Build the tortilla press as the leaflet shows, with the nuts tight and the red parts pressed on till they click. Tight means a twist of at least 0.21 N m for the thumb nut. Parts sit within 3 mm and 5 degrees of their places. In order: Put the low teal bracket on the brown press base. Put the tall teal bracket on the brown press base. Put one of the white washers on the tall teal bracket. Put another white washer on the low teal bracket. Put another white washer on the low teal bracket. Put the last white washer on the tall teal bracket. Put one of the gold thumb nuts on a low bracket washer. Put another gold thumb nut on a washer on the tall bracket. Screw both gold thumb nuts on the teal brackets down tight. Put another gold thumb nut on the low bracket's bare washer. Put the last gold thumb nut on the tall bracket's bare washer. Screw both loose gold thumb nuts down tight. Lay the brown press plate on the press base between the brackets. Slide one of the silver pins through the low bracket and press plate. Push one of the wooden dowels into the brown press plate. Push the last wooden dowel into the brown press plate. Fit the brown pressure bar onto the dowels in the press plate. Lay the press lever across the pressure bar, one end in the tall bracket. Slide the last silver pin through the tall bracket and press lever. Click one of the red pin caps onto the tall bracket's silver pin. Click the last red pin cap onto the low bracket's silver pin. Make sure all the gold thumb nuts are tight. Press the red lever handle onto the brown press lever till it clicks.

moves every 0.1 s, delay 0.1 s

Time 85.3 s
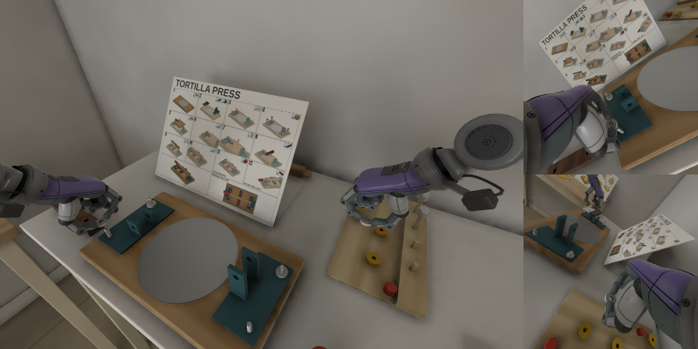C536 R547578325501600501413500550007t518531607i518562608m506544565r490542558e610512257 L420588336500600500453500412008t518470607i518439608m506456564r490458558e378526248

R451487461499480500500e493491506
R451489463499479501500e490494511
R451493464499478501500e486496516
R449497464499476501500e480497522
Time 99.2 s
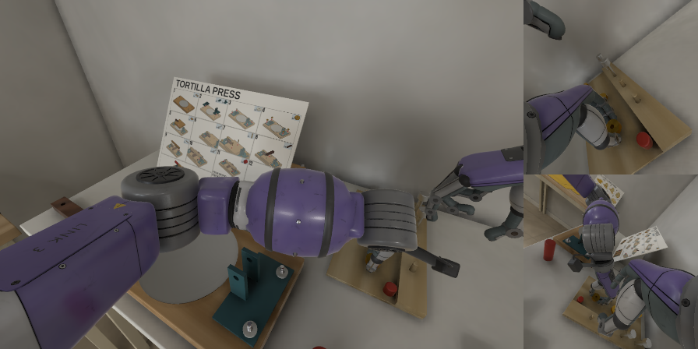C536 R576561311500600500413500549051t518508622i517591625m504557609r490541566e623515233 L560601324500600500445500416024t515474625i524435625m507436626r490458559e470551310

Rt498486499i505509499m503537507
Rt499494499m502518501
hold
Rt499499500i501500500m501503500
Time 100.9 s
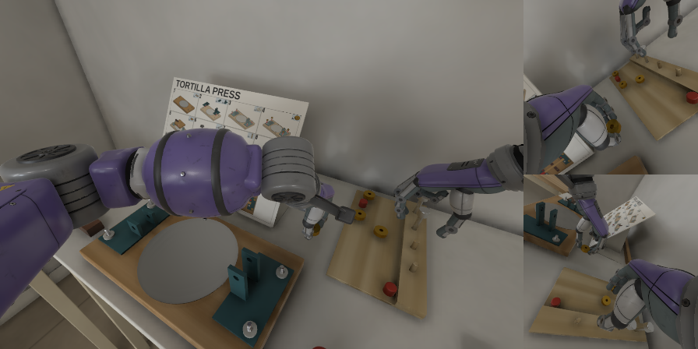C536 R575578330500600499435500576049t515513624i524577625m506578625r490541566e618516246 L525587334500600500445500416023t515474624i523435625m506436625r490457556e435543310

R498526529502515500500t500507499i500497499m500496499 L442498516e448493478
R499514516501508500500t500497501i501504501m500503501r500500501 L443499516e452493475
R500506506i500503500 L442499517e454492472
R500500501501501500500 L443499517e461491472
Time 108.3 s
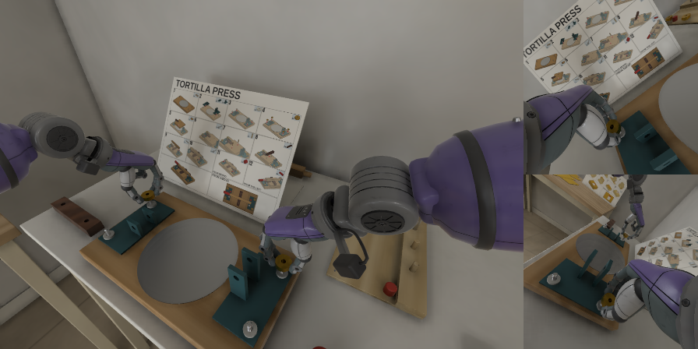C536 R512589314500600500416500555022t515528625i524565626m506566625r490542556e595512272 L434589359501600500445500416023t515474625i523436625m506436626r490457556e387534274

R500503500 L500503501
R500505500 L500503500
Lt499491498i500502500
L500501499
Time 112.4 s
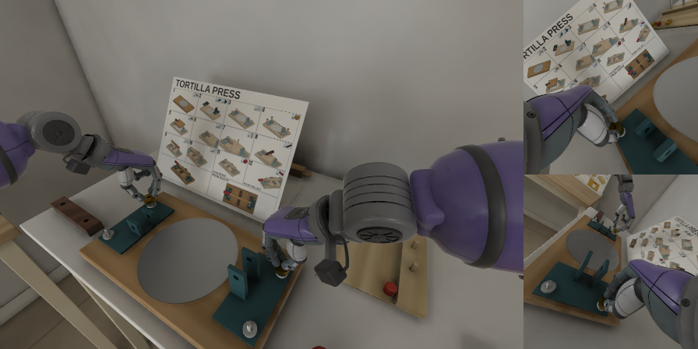C536 R512588313501600500422501563000t516543621i523557624m506557623r490540565e598521272 L434588359500600500441500419012t515467624i524440625m506440625r490460566e387533274

R500508499499535500500t499492502i501504501m500503501r500500501e498546503 L500507500499533500500t502485496i499507498m500507498r500500497
R501508500500546500500t499488504i501506503e487540510 L500508499499543500500t503475490i498512495m500510495
R502507501500554499500i501507504e473526519 L499507499499550501500t503477491i498511496m500508496r500500497
R502505501499559499500t500489504i501509504e460512526 L500505500499555501500t503482493i498510497m500502499r500500497
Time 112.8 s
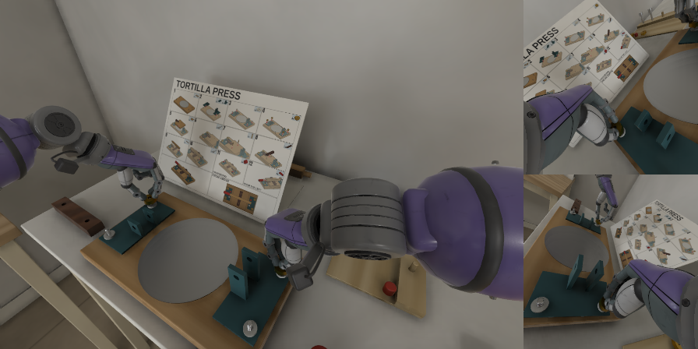C536 R512589314500600500455500589000t515543621i523555623m506556623r490540565e597534274 L434589360500600501415501447006t514465624i524441625m506447622r490460564e390535280

R502502502499559500500t500489503i501510503m500504502e453506527 L500502500499555501500t503487495i498508497m500497502r500500497
R502500501500526499500t500489503i502511503 L501499500499524500500t502492497i499507498m500495503r500500497
R501498500501477499500t500490502 L501496500499478501500t501495499i500505499m500495503r500500497
R501498499501450499500t500495501i502509502m501502501 L500495499500453501500t501498499i500503499m500495502e465490463
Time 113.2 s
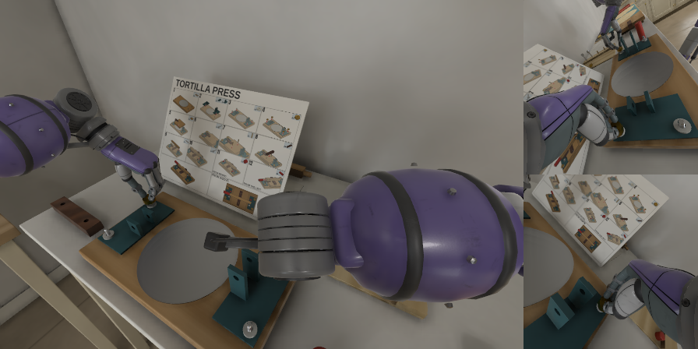C536 R512588313499600499520501598010t515534624i523558625m506560625r490540566e583536282 L434588359501600500400501507006t515464623i524440625m506447622r490460560e401538292

R501499499500444500500t500502499i501503500m500499500 L501496499501448500500t501500500i499503499r500499498e468487462
R500500500500448501500t500504499i499496499 L501500500501451499500t500506502i500497501m500496502r500501506
R500502502500452501500t500504499i499494498 L500503500500455499500r500501506
R500504501500458501500i499495499 L500505500500461499500r500501506
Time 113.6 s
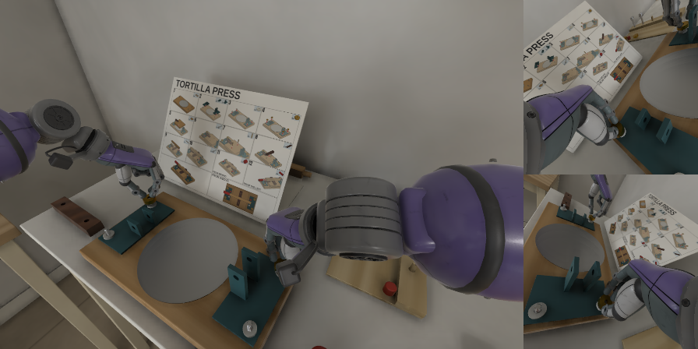C536 R512588313501600499446501584016t515531625i525564626m506561626r490540566e598533273 L434587359499600500420499439006t515463623i523442624m506442624r490460559e389534278

R500505500500486501500e504515495 L500505500500487499500r500499503
R500507500500521500500e497527500 L500507500500519500500
R501509500500541499500m501503501e489525506 L499509500499538500500m501499500
R501509500500550499500m501503502e479520514 L499509500499547500500i501498501
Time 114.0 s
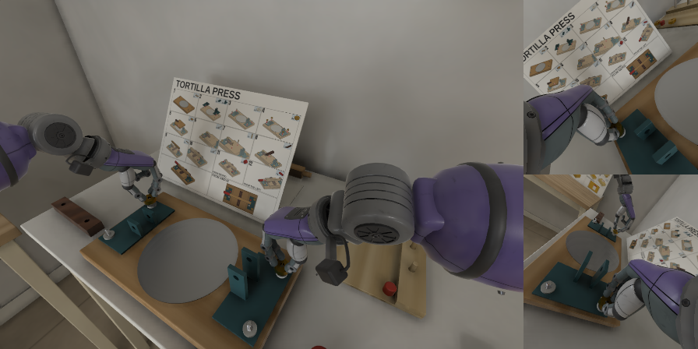C536 R512588314500600500431500572011t515533624i524560625m506558624r490540566e600537271 L434588359500600501433501426010t515466624i523441625m506441625r490460566e387534275

R501508500499556500500m501504502e467518521 L499508500499553501500
R501505501499558500500e457515525 L499505500499554501500
R501501500499553500500i499499500m501504503e456507524 L500502500499549501500
R501499500500511499500m500505503 L500499500499510500500i501498501
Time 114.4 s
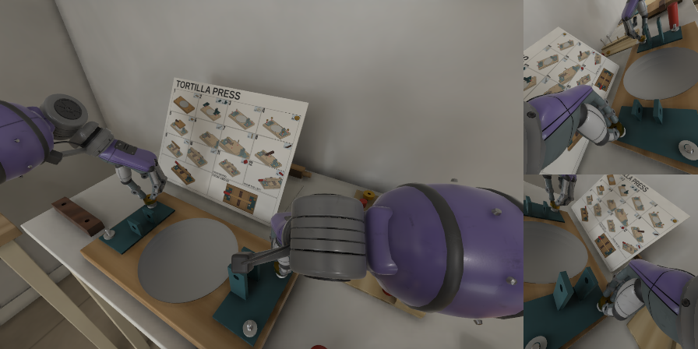C536 R512589314499600500512500599011t515534624i524560625m506558624r490540566e583543282 L434588360501600501400501500011t515466624i524441625m507440625r490460566e401538293

R501497500500467499500m500505503e528487487 L500497499499469501500i500498501
R501497499500447500500 L499496498500450501500i500499500
R501498499500444501500m500504502 L501498498500448499500i499501499
R501501501501447501500m500501500e528490479 L501501500500450498500
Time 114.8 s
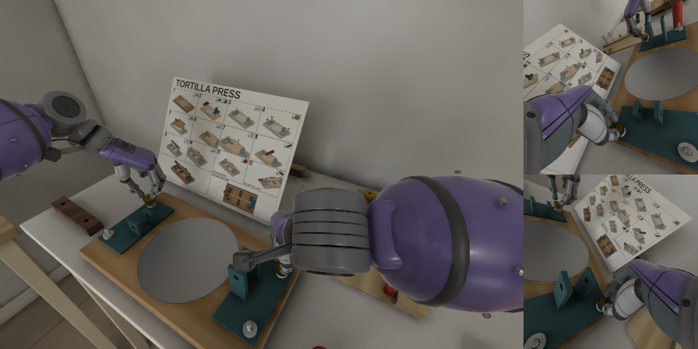C536 R512588313501600499467502594012t515534624i523559625m506562626r490540566e596539274 L434587359498600500409499458012t515466624i524439626m507440625r490460566e390535280

R501503502501453501500i500501500 L500504500500456499500
R500504501500466501500m500500499 L500504500500469499500
R500506500500500501500m500501500e500509498 L500505500500500499500
R500509500500530500500i501501500 L499508501500527500500m499501500
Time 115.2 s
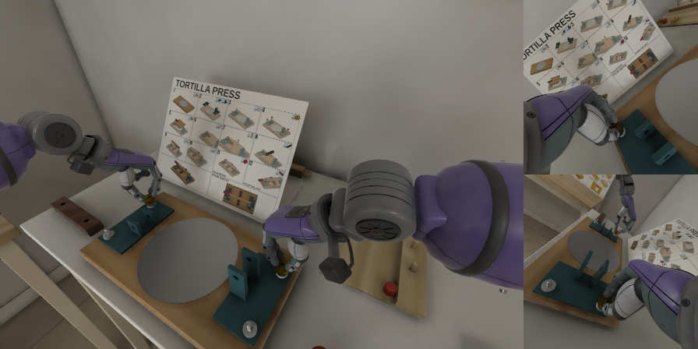C536 R512588314500600500422500562011t515534624i523559625m506560625r490540566e600536270 L434588359500600500442500418011t515466624i523441625m507440625r490460566e386533274

R500510500500545499500 L499508500499542500500i501499501e513505520
R501509500499552499500m500501501 L500508500499549501500
R501508500499555500500i501503502 L500507500499552501500
R501504500499558500500t500503499i500503501m500501501e455511526 L499504500499554501500
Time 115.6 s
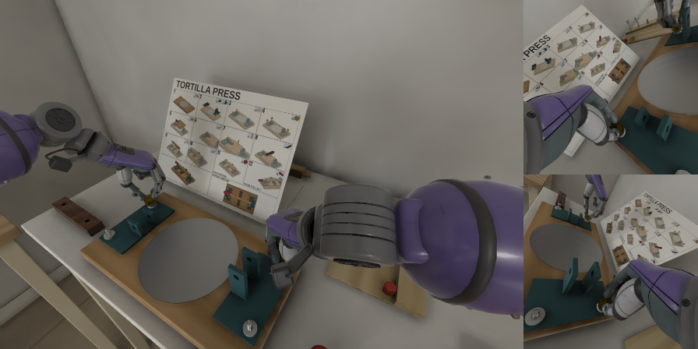C536 R512589314500600501468499595010t515534624i523558624m506560624r490540566e594542275 L434589360500600501409501459010t515466624i523442625m506441625r490460566e392535282

R501501499499542499500t501508498i499500500m500498500r500500499e464500521 L499501500499539500500i501497501
R501499500500497499500t500500501i500502501m500500501r500500501 L500498500499497500500
R501497500500459499500t500499501e534487482 L500497499499461501500e470492469
R502497499500444500500t500498500i501503501r500500501 L500497498500448500500i500498501
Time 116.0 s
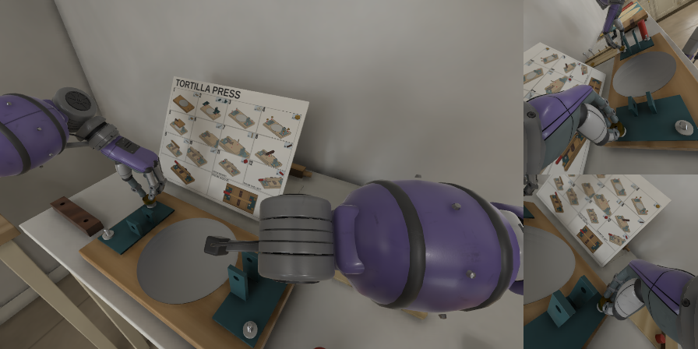C536 R512588313500600499512501599008t515535624i523558625m506559625r490540565e585542280 L434588359500600500400500500011t515466624i524441625m506441625r490460566e400537290

R501499499500445500500t500499500i501501500 L501499499501449499500i499500500
R500502501501450501500e523489483 L500503500500453499500
R500504501500454501500i500499500e514479491 L500504500500457499500i500501499
R501504501500476501500e504479498 L501504500
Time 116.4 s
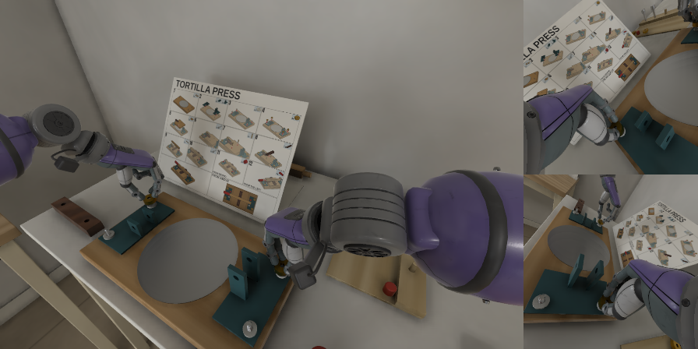C536 R512588313501600500437501578011t515534625i524560625m506560625r490540566e599537271 L434588359499600500427499432011t515466624i524439626m506441625r490460566e388533276

R501507500500511500500m500501500e498493502 L500505500500509499500
R500509500500534499500e492506507 L499508500500532500500m501499501
R501510500499545499500i500501500e483514513 L499508501499542500500
R502510500499551500500i500502501e475517518 L500507501499548500500m501497502
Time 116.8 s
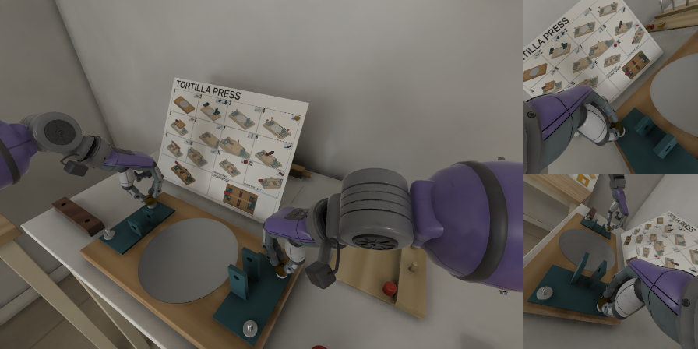C536 R512588314500600501439500579010t515534625i524558625m506559625r490540566e599532273 L434589359500600501426501433010t516466624i524440625m506442624r490460566e388534277

R502508500499556499500i500503501e464516524 L500506500499553500500t498501500i500501500
R502504500499560499500e452514527 L500502500499556500500m500496502
R502501500500535499500 L501499500499532500500i499501501m500496503
R501499500500487499500m500501501 L501497500499487500500m500496503
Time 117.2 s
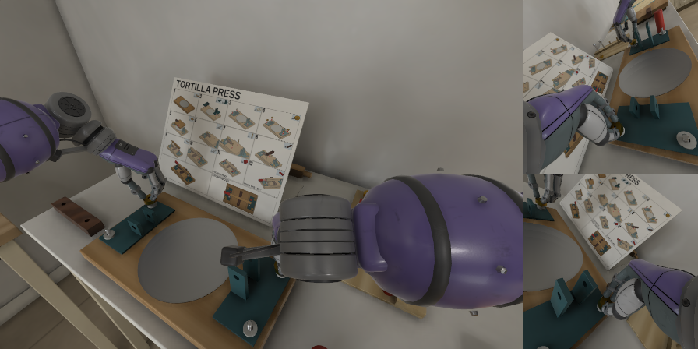C536 R512588314499600500514500599011t515534625i524559625m506559625r490540566e585538282 L434589359500600501400500501010t515466624i524439625m506442624r490460566e400537292

R501497499500454499500i500504501 L500496499500457500500m501495502
R501498499500445500500 L500497499500448500500
R500499501500445500500i500501501 L500500500500448499500i500500499m500500499
R500502501500451501500i500499500e521482485 L500502500500454499500m499502499
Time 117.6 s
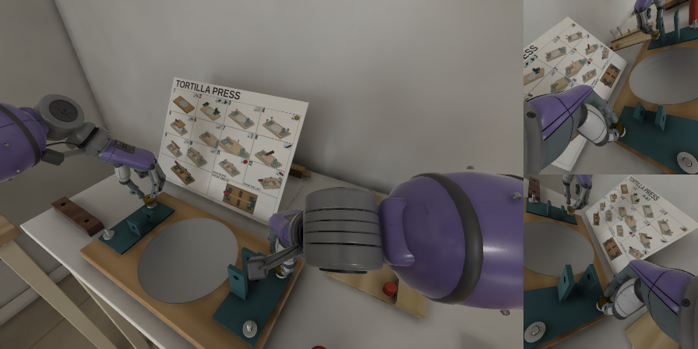C536 R512588313501600499467501594012t515534625i524562626m506560626r490540566e594536275 L434588359499600500409499458013t515466624i523440626m507437626r490460566e391535282

R500504500500456501500i500498500e509466494 L500504500501459499500m499503499e489492483
R501504500501480501500i500498499m500501500e500471499 L501504500501481499500
R501506500500513500500i500498499 L500506500500512499500
R500509500499533500500i500498499 L499508500499531500500
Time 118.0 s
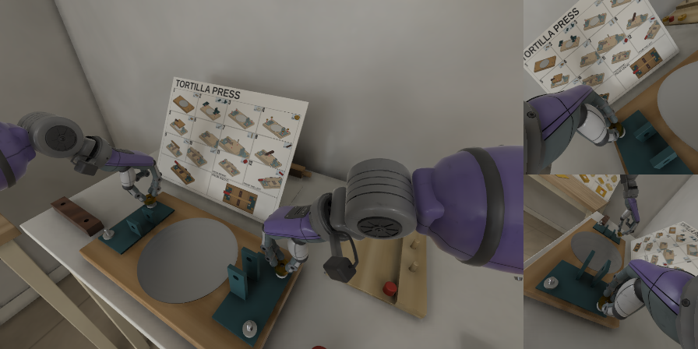C536 R512588314500600500422500562011t515534625i524561626m506559625r490540566e599525272 L434588359500600501443501418011t515466624i523441625m506440625r490460566e386532274

R501509500500543500500 L499508500499540501500
R501508500500550499500m501502502e476516519 L500508499499547501500i501499501
R501507501499556499500i500498500e463512526 L499507499499552501500
R501503501499559500500m500503503e454510527 L499503500499555501500
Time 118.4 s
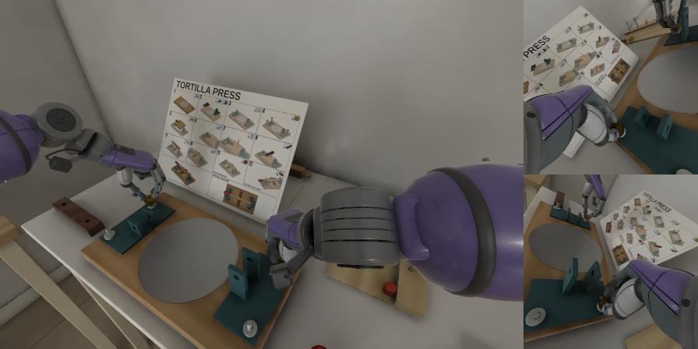C536 R512589314500600501469499595011t515533625i524560625m506559624r490540566e594530277 L434589360500600501408501460011t515466624i523441625m506441625r490460566e392535282

R501500500500538500500t500501499 L499500500499535501500i501498501m501499501
R501498500500492499500i499499500m500504503 L500498500499493500500i501499501
R501497499500456499500 L500497499499459501500
R501497498500445500500i500501500e541490474 L500497498500448500500
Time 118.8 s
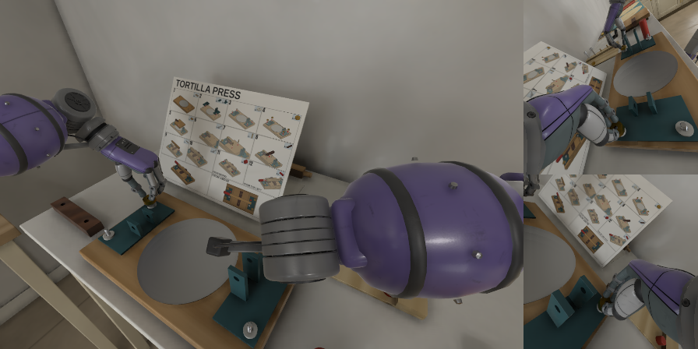C536 R512588314500600499501501600010t515534624i524559625m506559626r490540566e589530279 L434588359500600500401500489012t514467624i524439626m507440626r490460566e395536286

R501499499500446501500 L501499499500449499500i500501499m499500499
R500502501500453501500m500500499e520484484 L501502500500456499500i499501499
R499504501500457501500t500500501m500499499e506469493 L500504500500461499500
R499504501501471501500e496466499 L500503500501473499500
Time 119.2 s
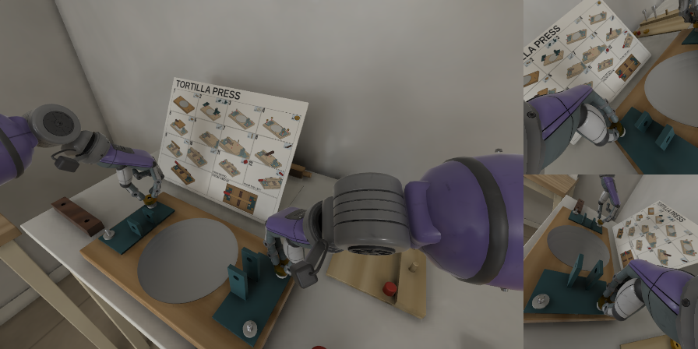C536 R512588313501600499438501578011t515534624i524560625m506560626r490540566e598526273 L434588359499600500427499432012t514467624i524440625m506440625r490460566e388533276

R500506500500500501500m500501500e495484501 L500504500500500500500e498499496
R500507499499524500500 L499506501500522500500e505502508
R500509499499534499500i500502501 L499507501499531500500e509503515
R501509500500542499500i500503501m500501501 L500507500499539500500m501499502
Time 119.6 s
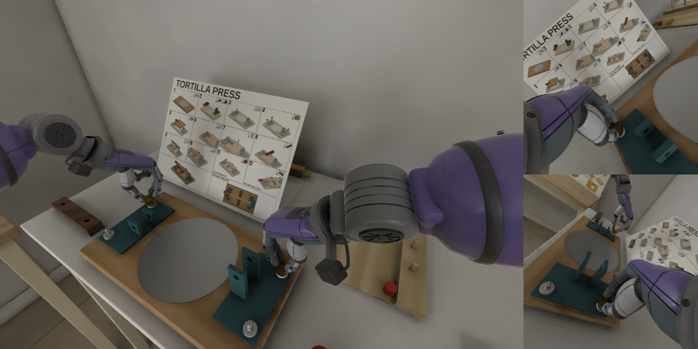C536 R512588314500600500431500573010t515534625i524558625m506560625r490540566e597517273 L434589359500600501432501427011t515466624i524440625m506441624r490460566e387533276

R501509500500550499500 L500507500499547501500
R501508500499555500500e462515525 L500506500499552501500m501498502
R501505500499559500500t499500499i500504502m500502501e453512527 L500504500499555500500i500501500m501497502
R501504500500545499500i500505502e461510520 L500502500499542500500m500496503
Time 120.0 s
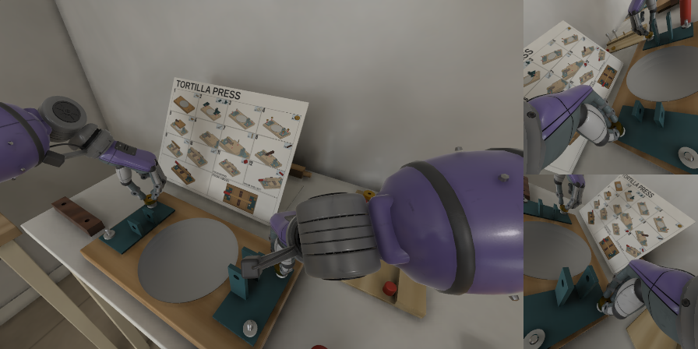C536 R512588314499600500494500600009t516534625i524558624m506559625r490540566e587522280 L434589360500600501401500483011t515466624i523440625m506442624r490460566e396536287

R501504500500522499500t499499499 L500502500499520500500i500502500
Rt500499500i501506502 Lt500500501m500496503
Ri501507502m500503501 L501503499m500495503
Ri501507502m501503502
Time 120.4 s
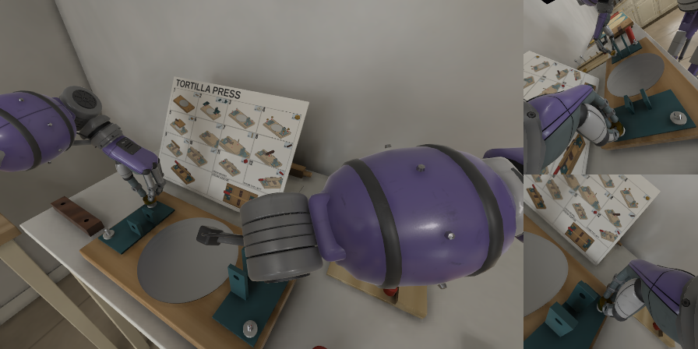C536 R512588314499600500534500594010t515534624i523557625m506559625r490540566e577524285 L434588359500600501402500520011t515467624i524440626m506442625r490460566e405536296

Lm501494503
R501502500500485500500i501508502 L500501500499486500500t500500499m501493502
R500499501499464500500 L500498500499467500500i500501499
R500499501500471500500e525494487 L500498500500473500500m501493502
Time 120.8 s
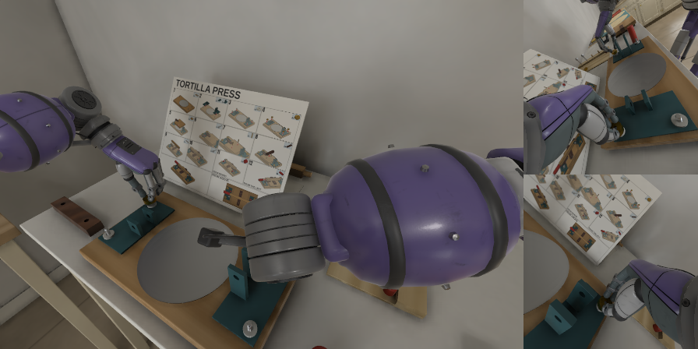C536 R512588314500600500526500597011t515533624i523559625m507560625r490540566e580524284 L434588359500600500401500512010t515466625i524440626m506442625r490460566e403536294

R499500501501489500500m500502501 L501498500500490499500m500495502
R499500501i500497499m499500500 Li500499500m499502499
Ri500495499m499498499 Lm499504498
L500500500
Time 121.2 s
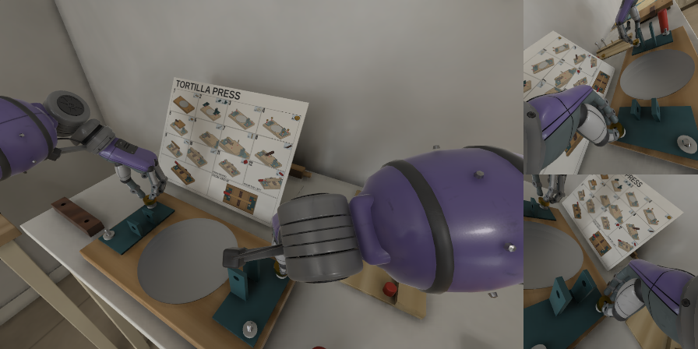C536 R512588314500600500500500600015t515533624i524565627m507561626r490540566e586522281 L434588359500600500401500488013t515466624i524441625m507436627r490460566e397536288

Lm500502499
R500500500500499500500 L500500500500499500500
R500499500500485500500 L500500500500486500500m500501500
R499498499500468500500 L499500499500470500500
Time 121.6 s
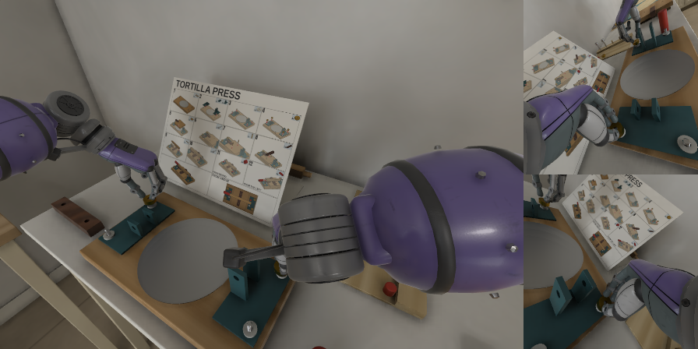C536 R512588314500600500499500600012t515533624i524560626m506560626r490540566e586523281 L434588359500600500401500488012t515466624i524440625m506439625r490460566e397536288

R500498499500459500500e528493481 L499499498500462500500
R501500499499457500500 L500499499500460500500
R501502501500459500500e515488487 L500501500500462500500
R500504501500463501500 L500504500500466499500
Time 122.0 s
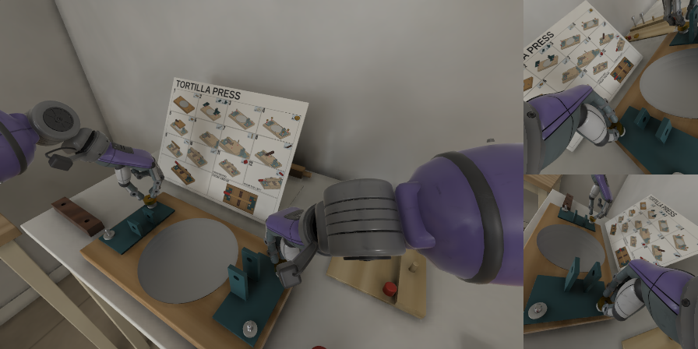C536 R512588313501600499446501584012t515533624i524560626m506560626r490540566e596520274 L434588359499600500420499439011t515466624i524440625m506440625r490460566e389534278

R500504501500475501500 L500505500500477499500
R500506500500503500500e503514500 L500506500500503500500
R500507499499527500500e503535502 L499507500500525500500
R501508500499538500500e497545505 L499509500499535500500i500499501
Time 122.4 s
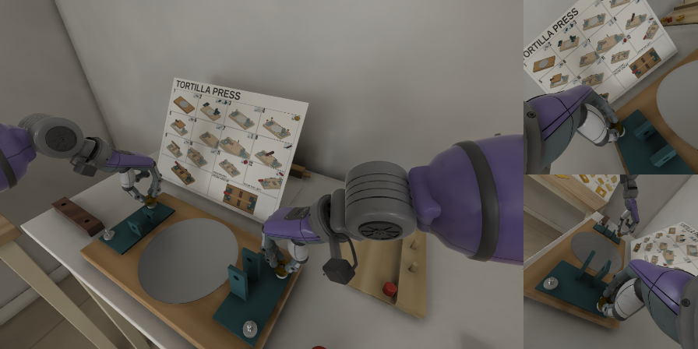C536 R512589314500600500428500569011t515533624i524559626m506559625r490540566e598524273 L434589359500600501435500424011t515466624i524441625m506441625r490460566e387533276

R501508500500546500500i500501500 L500509499499543501500
R501508500499553500500m501502501 L499508499499549501500m500498501
R501505500499558500500i499500500m501502502e458511526 L499506500498553501500e534508541
R501501500499555499500t500501500e455503526 L499503500498551501500i501498501e540503542
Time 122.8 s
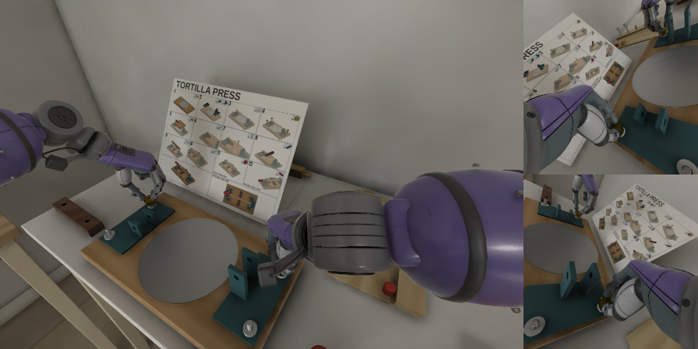C536 R512589314499600501479499598011t515533624i524560625m506559624r490540566e592533278 L434589360500600501405501469011t515467624i523442625m506441625r490460566e393536284

R501499500500515499500i499500500 L500500499499515501500i501497501m501499501
R501497500500470500500 L500498499500472501500
R501496499500447500500m500504502 L499497498500450500500i501497501
R500498500500443500500 L500498499500447499500i500499500
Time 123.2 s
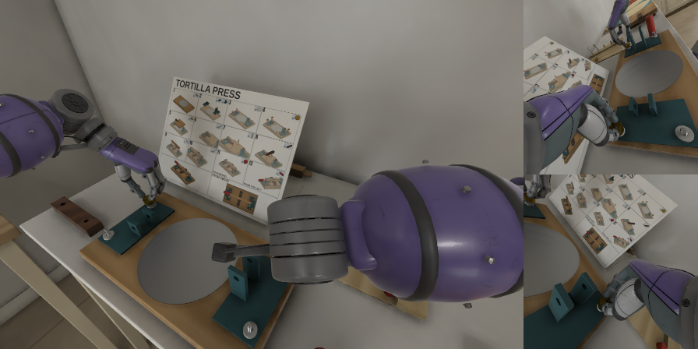C536 R512588313500600499501501600011t515534624i523560626m507559625r490540566e587532280 L434588359499600500401499489012t515467624i524440626m507439626r490460566e397536288

R500500501501449501500i501500500m500500499 L501501500500453499500i500501500m499500500
R501503501501454501500m500499499 L501503500500457499500m499501499
R501504501500463501500 L500504500500464499500
R500505500500491500500m500499500e503511497 L499505500500491500500
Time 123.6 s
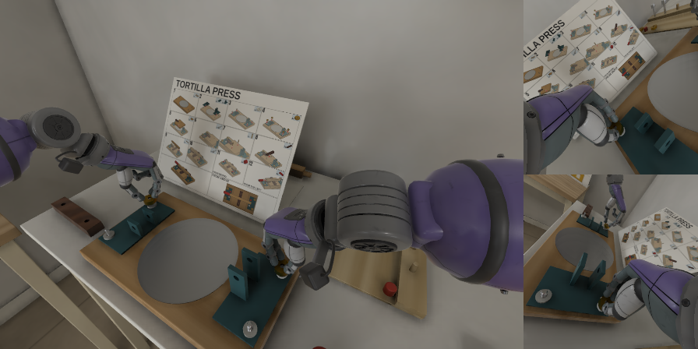C536 R512588313501600500431500572011t515534624i524560625m507561625r490540566e599530272 L434588359499600499432499427012t515466624i524440626m506440626r490460566e387533275

R499508500500522500500e497535500 L499508500500521500500
R500509500499540500500e490542504 L499510500499537500500e511504516
R502509500499549500500i500502501 L499510500499545501500i500499500e517506525
R501508500499554499500 L498509500499550501500e525508534
